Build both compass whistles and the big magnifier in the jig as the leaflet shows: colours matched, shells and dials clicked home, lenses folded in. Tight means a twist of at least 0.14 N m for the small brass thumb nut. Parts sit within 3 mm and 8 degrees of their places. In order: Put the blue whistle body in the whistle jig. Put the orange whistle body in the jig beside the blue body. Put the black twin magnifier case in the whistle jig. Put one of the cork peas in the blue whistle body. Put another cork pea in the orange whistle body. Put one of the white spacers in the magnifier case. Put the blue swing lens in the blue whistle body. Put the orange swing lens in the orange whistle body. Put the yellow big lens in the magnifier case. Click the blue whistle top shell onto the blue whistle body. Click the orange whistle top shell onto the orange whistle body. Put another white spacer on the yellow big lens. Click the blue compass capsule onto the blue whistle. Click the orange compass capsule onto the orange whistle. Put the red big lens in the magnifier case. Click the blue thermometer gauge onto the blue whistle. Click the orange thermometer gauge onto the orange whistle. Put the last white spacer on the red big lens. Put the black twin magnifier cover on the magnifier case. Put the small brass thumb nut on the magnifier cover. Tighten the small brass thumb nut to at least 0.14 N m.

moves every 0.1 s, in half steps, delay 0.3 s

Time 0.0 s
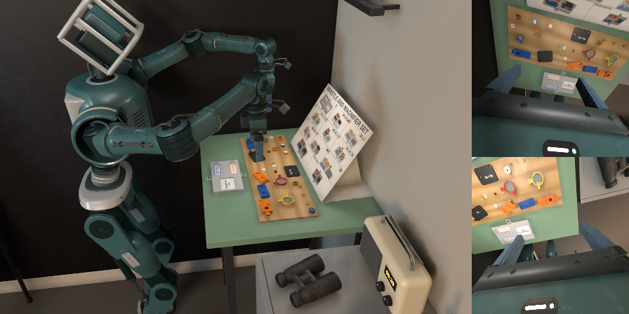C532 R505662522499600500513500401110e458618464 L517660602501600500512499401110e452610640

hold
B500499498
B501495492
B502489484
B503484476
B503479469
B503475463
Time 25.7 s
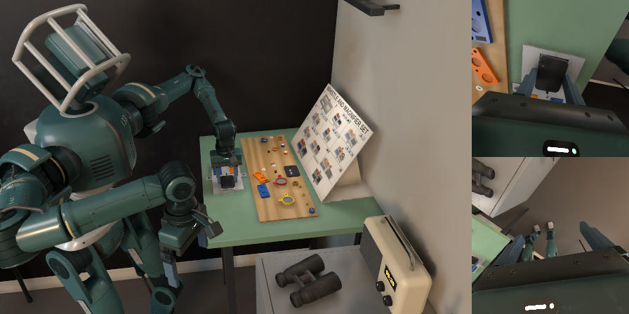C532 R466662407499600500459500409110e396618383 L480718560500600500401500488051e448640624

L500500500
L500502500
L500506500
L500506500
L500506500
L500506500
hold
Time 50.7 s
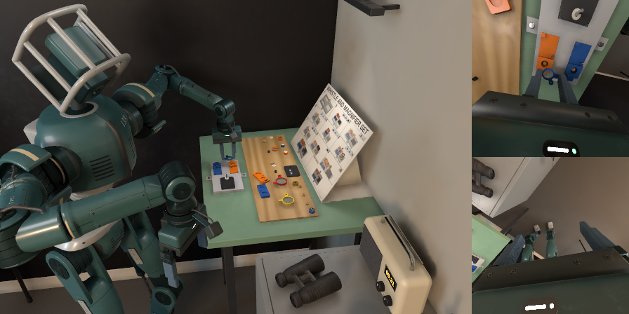C532 R466662407499600500459500409110e396618383 L476713587502600501401502488032e418642633

L489510489
L498506498
hold
hold
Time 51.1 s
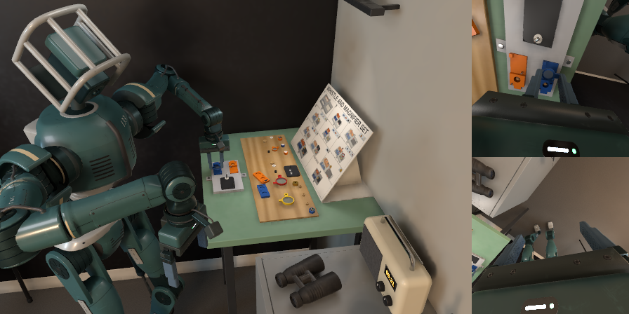C532 R466662407499600500459500409110e396617383 L468715579501600500401501488032e419641633

hold
L500502500
L500504502
L500506502
L500508500
L500510500
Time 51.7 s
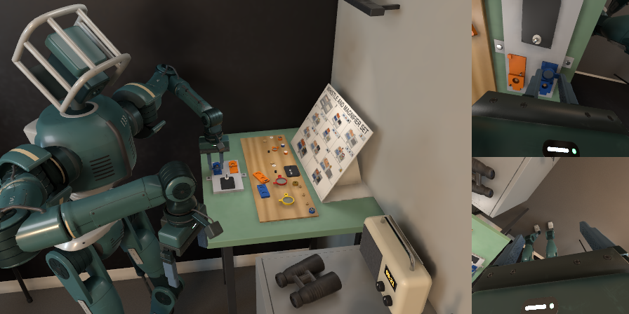C532 R466662407499600500459500409110e396618383 L468716579501600500401501488032e419641633

L500512500
L500510500
L500508500
hold
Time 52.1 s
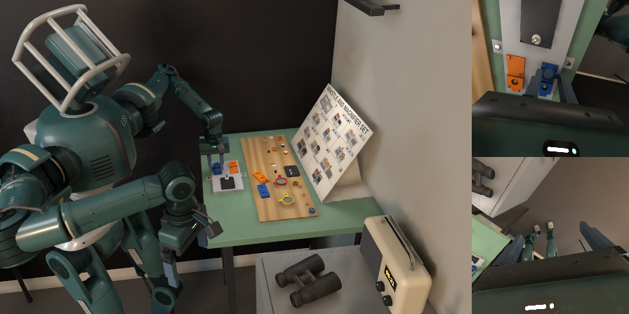C532 R466662407499600500459500409110e396618383 L468718579501600500401501488032e420641633

hold
L500502500500498500510
L500502500500498500509
hold
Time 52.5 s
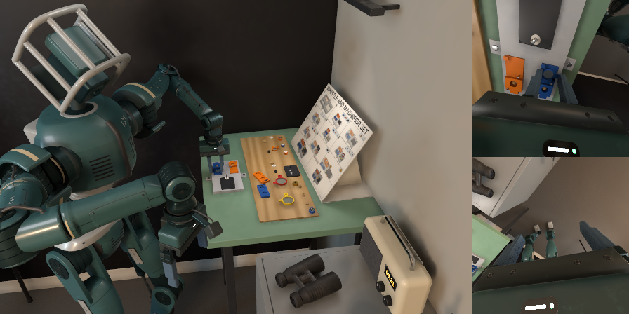C532 R466662407499600500459500409110e396617383 L468719579501600500401501488032e420641633

hold
L500490500
L500472500
L515468509500504500500
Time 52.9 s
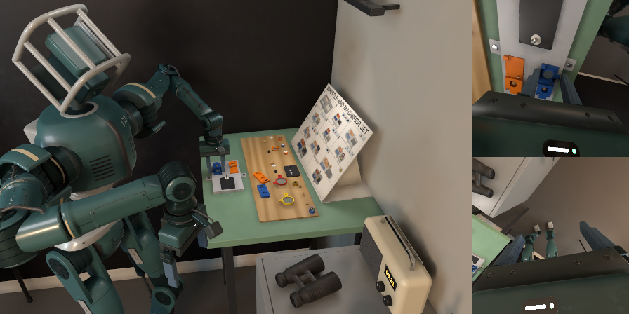C532 R466662407499600500459500409110e396618383 L469719579501600500401501487041e420641633

L538478524500510500500
L566490542500516500500e518506498
L591498559500522502500e534506497
L604500568500526500500e553502491
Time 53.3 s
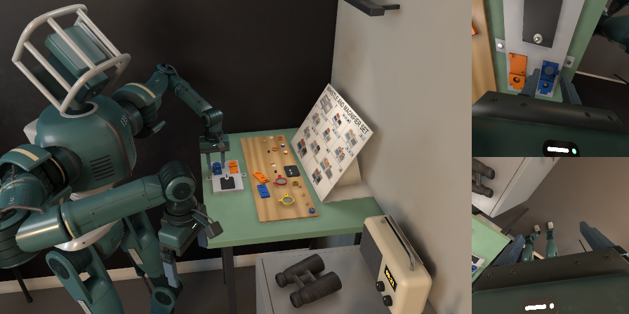C532 R466662407499600500459500409110e396618383 L471714581501600500401501489041e419641633

L610500571500526500500e559498490
L610500571500526500500e564494486
L612500571500526498500e570494481
L610500571502526498500
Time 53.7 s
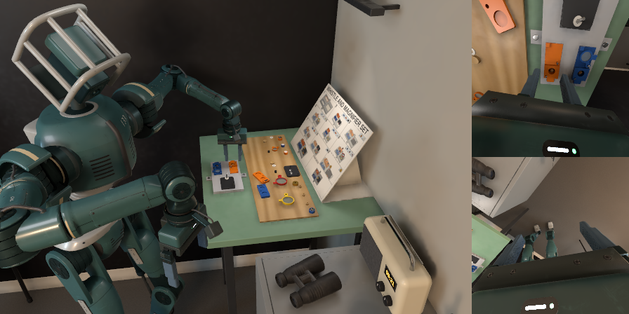C532 R466662407499600500459500409110e396618383 L491713594500600500400500507041e430641631

L606500570502526498500
L591504559502522498500
L564514542502516498500
L538516526502510498500
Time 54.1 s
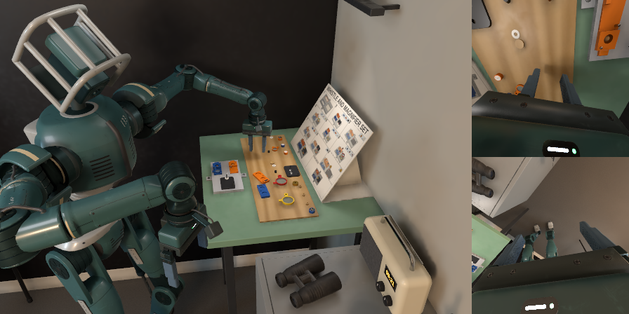C532 R466662407499600500459500409110e396618383 L515713609500600499403500526041e446640625

L513510509
L502504502
hold
hold
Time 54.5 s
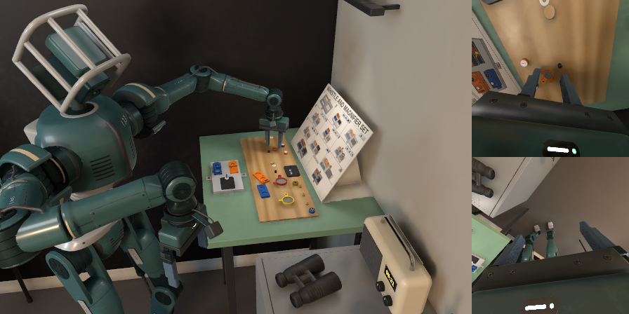C532 R467662407499600500459500409110e396618383 L527715617500600500407500536041e455640621

L500500500
L500502500500500500495
L500512500
L500524500500502500500
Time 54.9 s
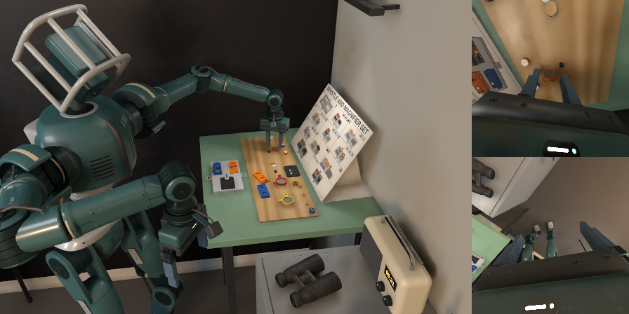C532 R466662407499600500459500409110e396618383 L527716617501600500407501536041e455640621

L500524500
L500516500
hold
hold
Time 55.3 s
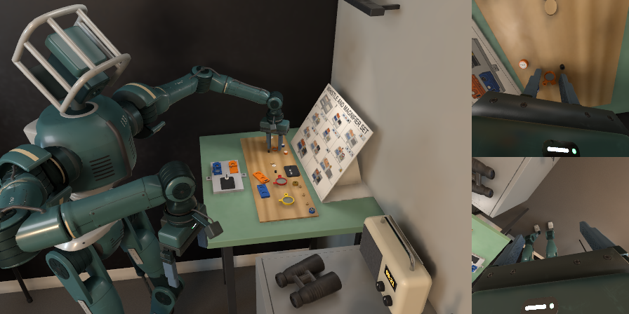C532 R466662407499600500459500409110e396618383 L527720617501600500407501537036e456640620

hold
L500500500498500500484
hold
hold
hold
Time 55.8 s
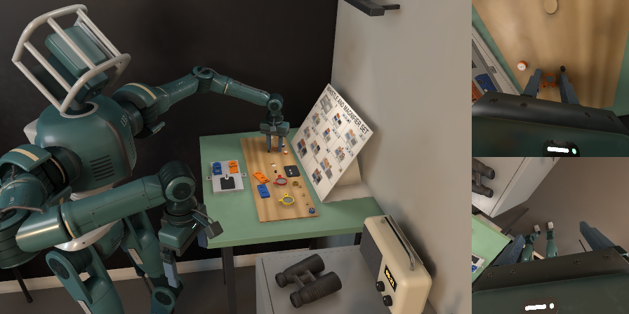C532 R466662407499600500459500409110e396618383 L528720617501600500407501537033e456640620

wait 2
L498488500500500500497
L498466498502498500500
L485458485502486500500
L461472464500464500500
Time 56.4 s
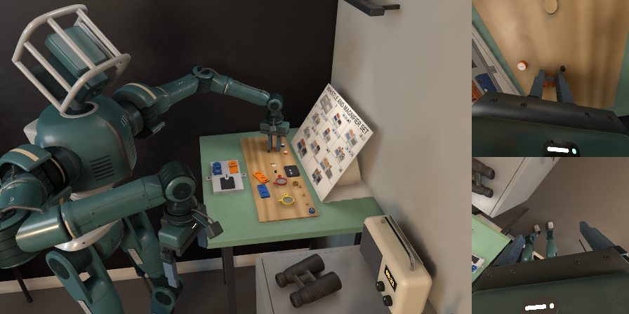C532 R466662407499600500459500409110e396618383 L527720617501600499407501537023e456640620

L439488444498440500500
L422494428498424500500
L413498419500416502500
Re500498500 L410500415500412502500e452508518
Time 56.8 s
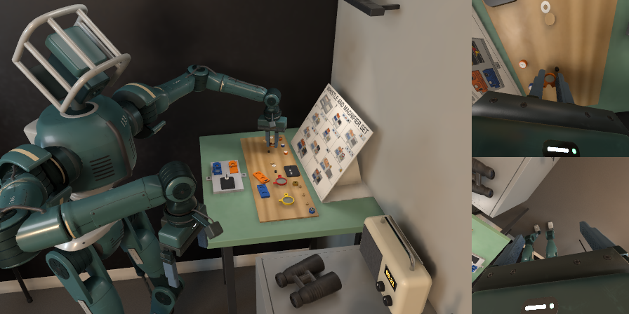C532 R466662407499600500459500409110e396618383 L521713612501600500402501518023e447640625

L410502415500412502500e458510514
L410502415498412500500e467504511
L422506428498424500500e480504504
L443512448498444502500
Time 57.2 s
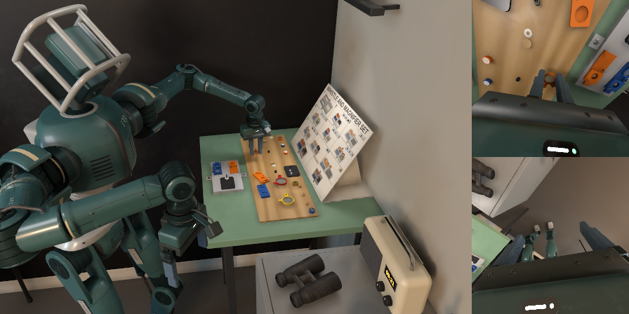C532 R466662407499600500459500409110e396617383 L503713594501600500410501456023e437641629

L465514469498466502500
L485512487500486502500
hold
hold
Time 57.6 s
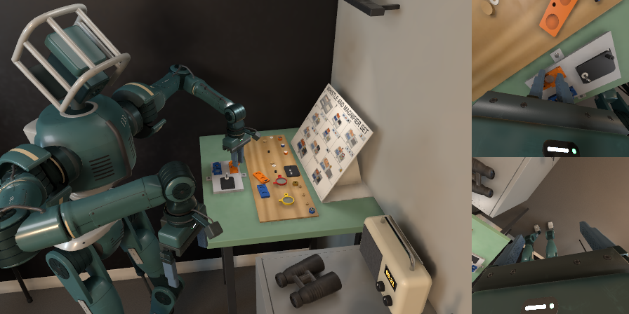C532 R466662407499600500459500409110e396617383 L488714580501600500442501418023e433641630

hold
L502504500
L502506500
L500506502
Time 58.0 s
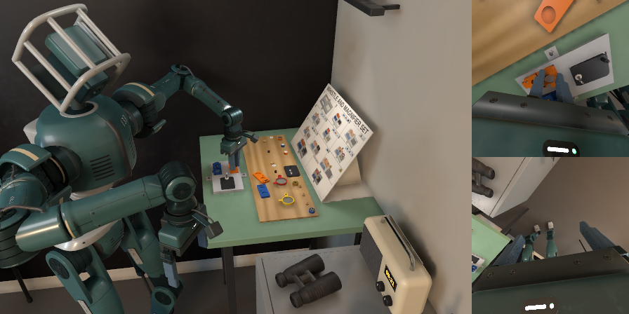C532 R466662407499600500459500409110e396617383 L487715579501600500445500416023e434641630

L500506502
L500510500
L500512500
L500512500
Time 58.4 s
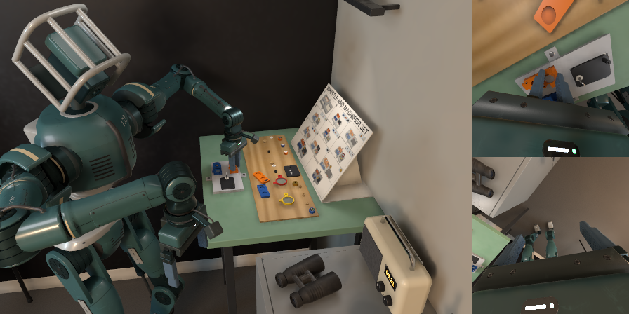C532 R466662407499600500459500409110e396617383 L487717580501600500445500417023e434641630

L500508500
hold
hold
L500502500500500500510
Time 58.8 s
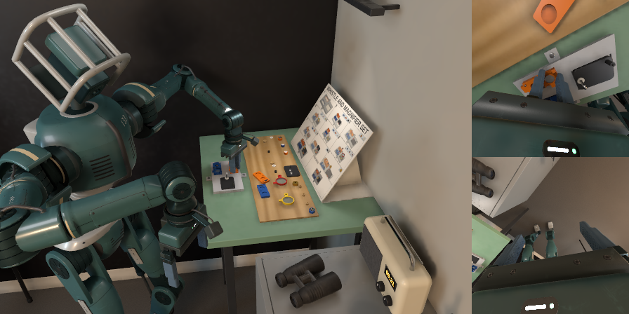C532 R466662407499600500459500409110e396617383 L487719580501600500445500417023e435641630

hold
hold
hold
L500490500
L500474500
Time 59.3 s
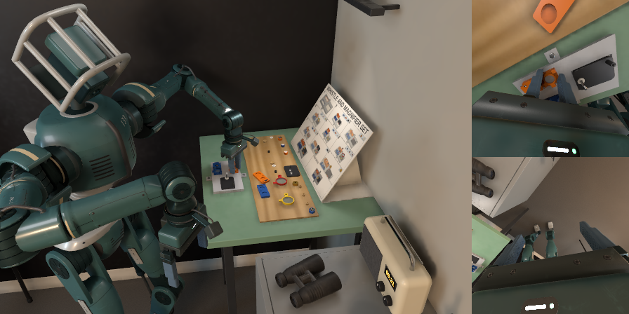C532 R466662407499600500459500409110e396617383 L487719580501600500445500417033e435641630

L509468489500494500500
L527478470500486500500
L551490449500478500500
L573496427500470500500
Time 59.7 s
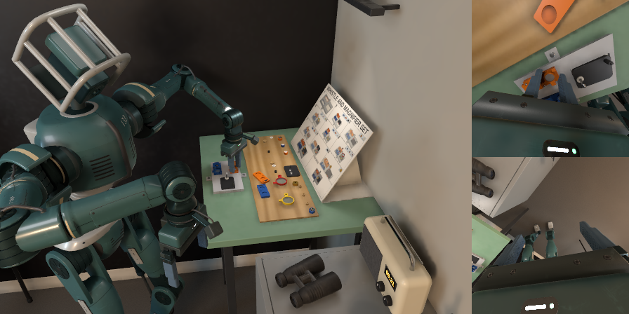C532 R466662407499600500459500409110e396617383 L487715579501600500445500416033e435641630

L582500415500466500500
L587500410500464500500
Re500500500 L585500412500462500500e598486419
L587500410500462498500e591484410
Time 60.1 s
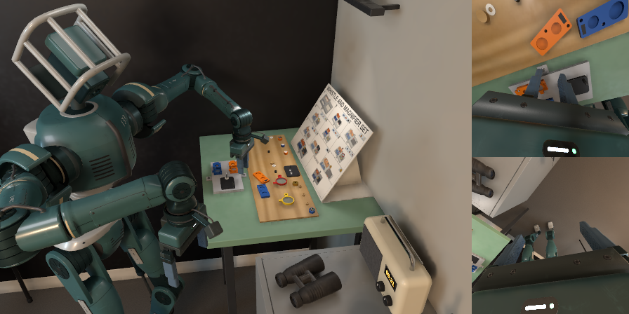C532 R466662407499600500459500409110e396617383 L500713566501600500462500407033e456639620

L587498414500464498500
L585500414498464500500
L569504428498470500500
L549512448500478498500
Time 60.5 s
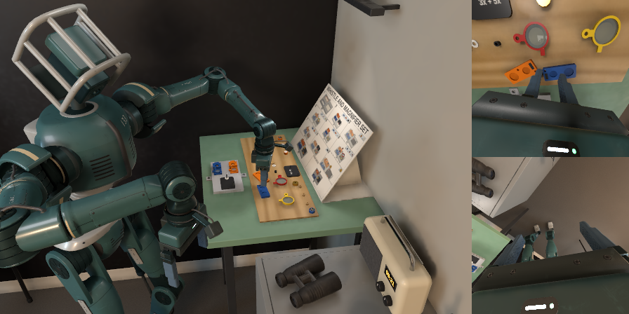C532 R466662407499600500459500409110e396617383 L519713546500600500490500401033e476637600

L527514470500488498500
L511508489
hold
hold
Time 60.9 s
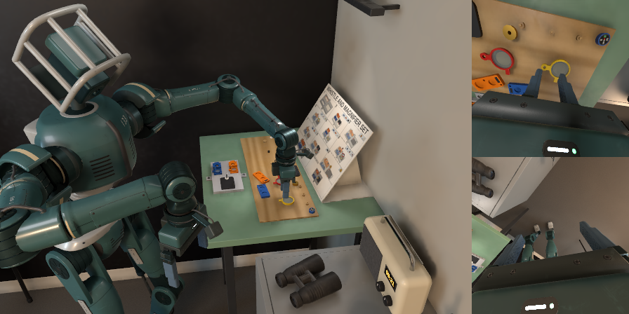C532 R466662407499600500459500409110e396617383 L532715532500600500511500401033e484639586

hold
hold
L500500502500500500540
hold
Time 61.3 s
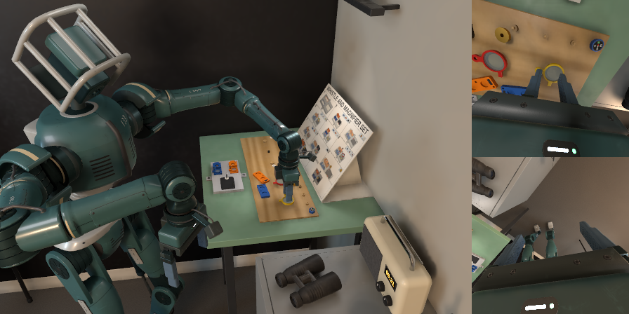C532 R466662407499600500459500409110e396617383 L533715531500600500511499401033e485639585

hold
hold
hold
hold
hold
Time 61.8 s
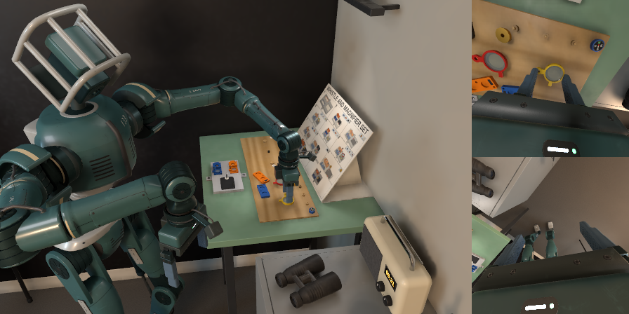C532 R466662407499600500459500409110e396617383 L533715532500600500511499401058e484639586

hold
hold
L500508500
L502516502
L502516502500502500500
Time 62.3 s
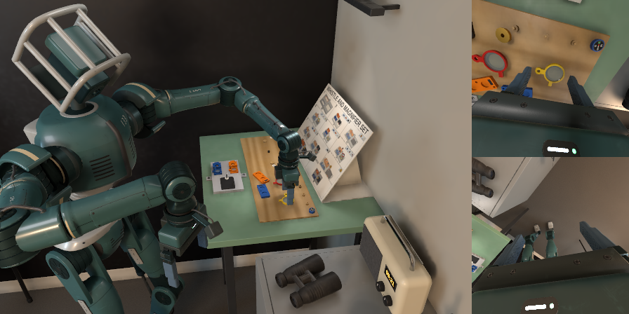C532 R466662407499600500459500409110e396617383 L533715532500600500511499401073e484639586

L500512500
hold
hold
hold
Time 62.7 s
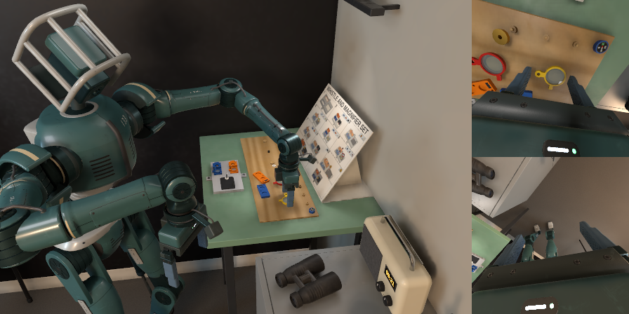C532 R466662407499600500459500409110e396617383 L533718532500600499510499401073e485640585

L500500500500500500482
hold
hold
hold
hold
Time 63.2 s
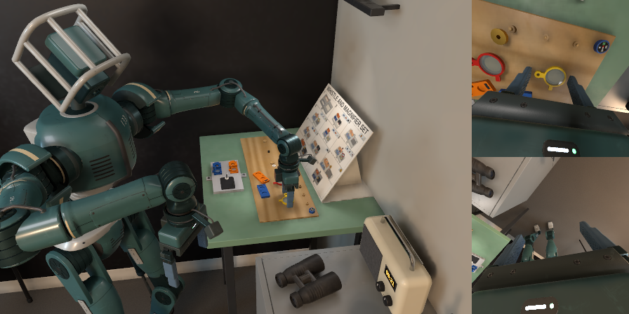C532 R466662407499600500459500409110e396617383 L533719532500600500510499401063e485640585

hold
L498482502
Re500500500 L491452505e493474515
L470444515
L434462534
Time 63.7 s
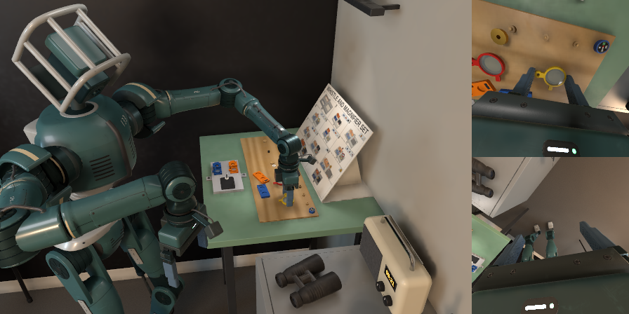C532 R466662407499600500459500409110e396617383 L533717532500600500510500401059e484640586

L407482549
L392494558500498500500
L386500561
L384502561
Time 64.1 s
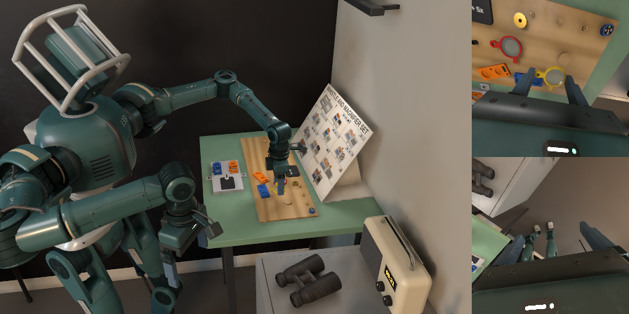C532 R466662407499600500459500409110e396617383 L520708539501600499510499401059e477636599

L384502561
L386500559
L403504549
L437514532500498502500
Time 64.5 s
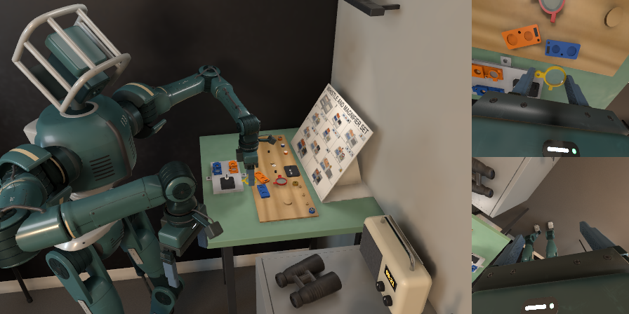C532 R466662407499600500459500409110e396617383 L495708552502600499511499401059e459638618

L468516517
L489510507
L498506502
hold
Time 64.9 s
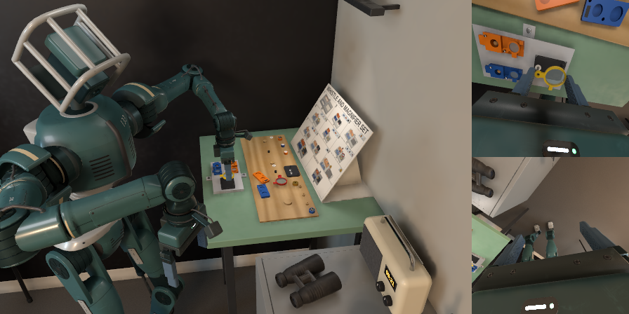C532 R466662407499600500459500409110e396617383 L480711560501600499512499401059e446640626

hold
hold
L500502500502502500500
L500504502502504500500
L500504502
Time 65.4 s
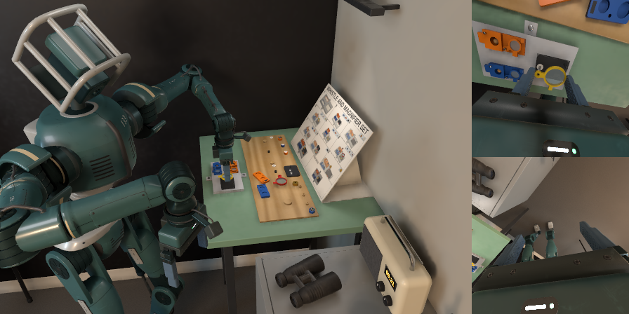C532 R466662407499600500459500409110e396617383 L480711560501600499512499401059e445640626

L500506500
L500516500
L500524500
L500524500
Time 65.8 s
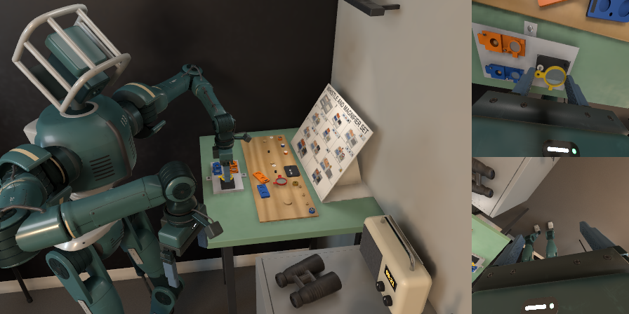C532 R466662407499600500459500409110e396617383 L480712560501600500510500401059e446640625

L500522500
L500516500
L502508500
hold
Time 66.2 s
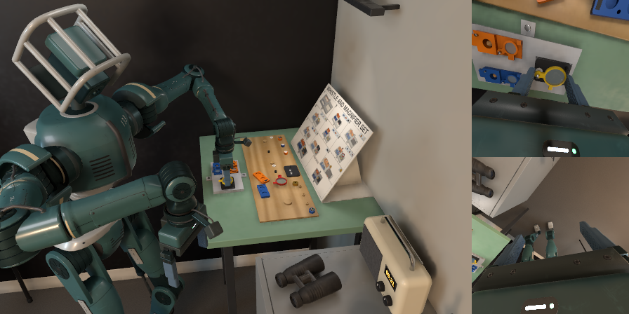C532 R466662407499600500459500409110e396617383 L480718560501600500510500401059e448640625

L500502500
hold
hold
L500502500500500500510
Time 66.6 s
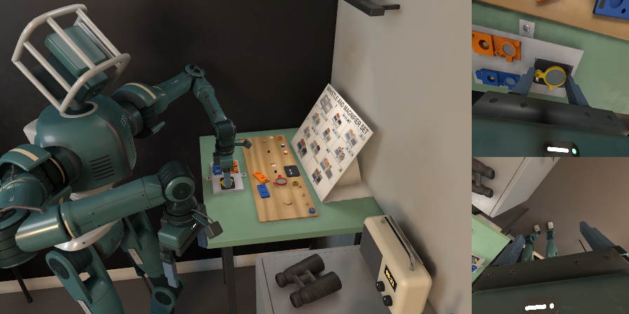C532 R466662407499600500459500409110e396617383 L480718560501600500510500401059e448640625

L500502500500500500509
hold
hold
L500484500
L500458500
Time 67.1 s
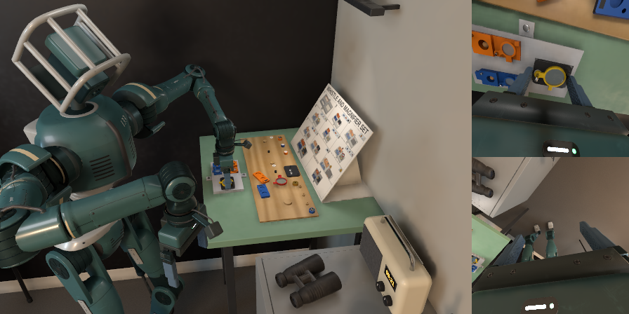C532 R466662407499600500459500409110e396617383 L480719560501600500510500401068e448640624

L504448498500506500500
L513462493500518500500
L529480487500538500500
L548494482500560500500
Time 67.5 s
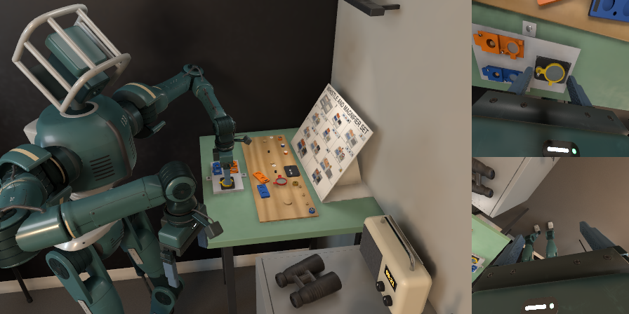C532 R466662407499600500459500409110e396617383 L480711560501600500509500400068e446640625

L558500477500574502500
Re500500500 L563500474500580502500e553488467
L565500474498582500500e550484465
L567498476498584498500
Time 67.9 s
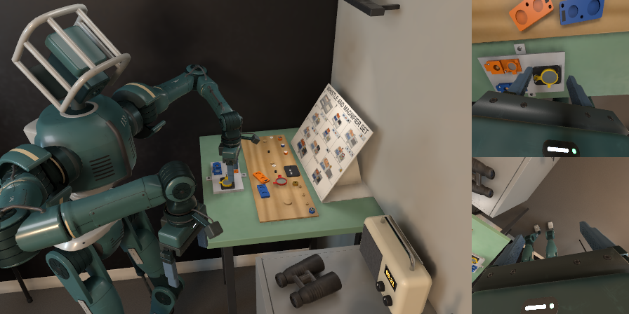C532 R466662407499600500459500409110e396617383 L489709557500600500468500405068e454639621

L563504476500582500500
L561510476500582500500
L552522479500570500500
L538534485500550498500
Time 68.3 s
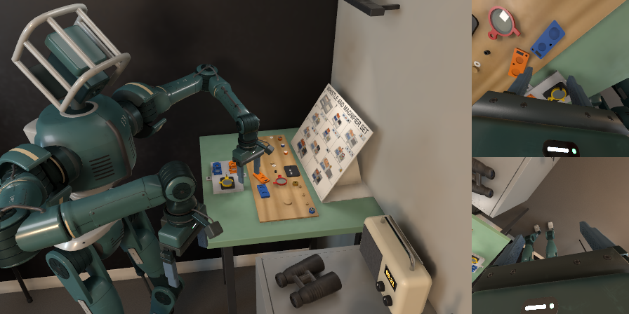C532 R466662407499600500459500409110e396617383 L503709551500600500418500442068e465637613

L521532492500528498500
L508516497500512498500
hold
hold
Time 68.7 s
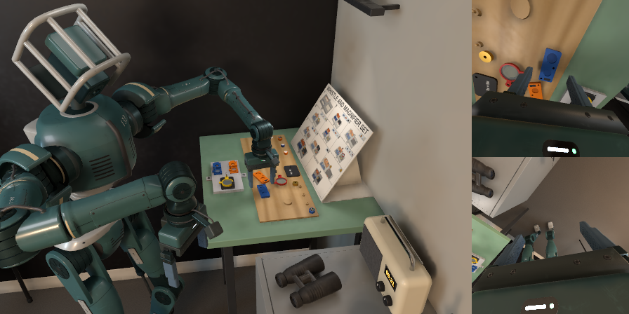C532 R466662407499600500459500409110e396617383 L512715547500600500402500478068e471638607

hold
L502512502500498500476
L502524502e507500495
L500524500
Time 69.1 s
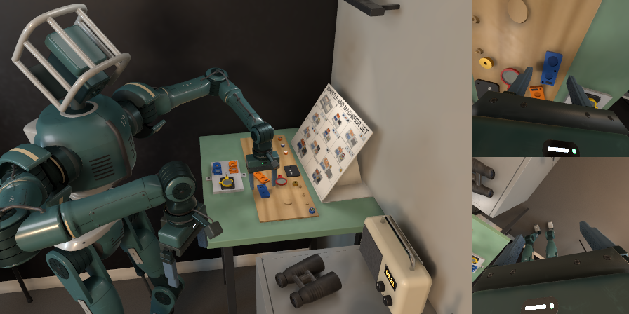C532 R466662407499600500459500409110e396617383 L512715547501600500402501480068e471638606

L500516500
hold
L500502500
hold
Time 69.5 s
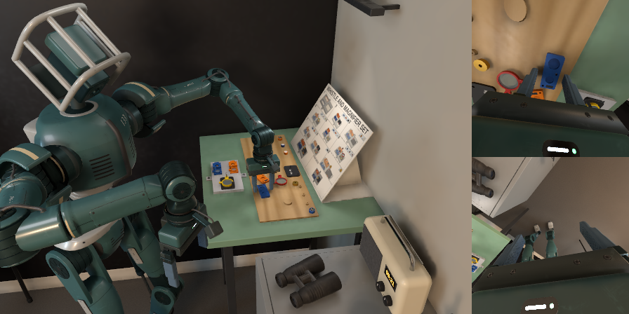C532 R466662407499600500459500409110e396617383 L512720547501600500402501479044e472638605

hold
L500500500500500500460
L500500500500500500460
L500500500500500500460
L500500500500500502467
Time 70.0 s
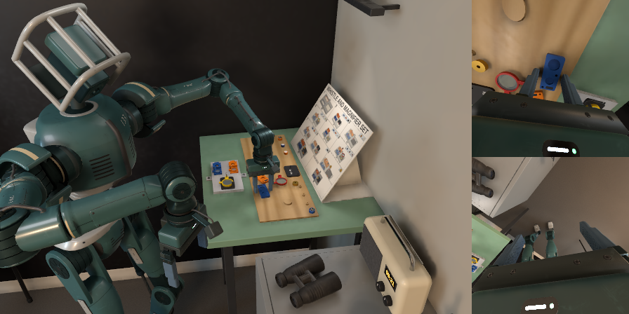C532 R466662407499600500459500409110e396617383 L512720547501600500402501479042e472638605

hold
hold
L500496500
L498472502
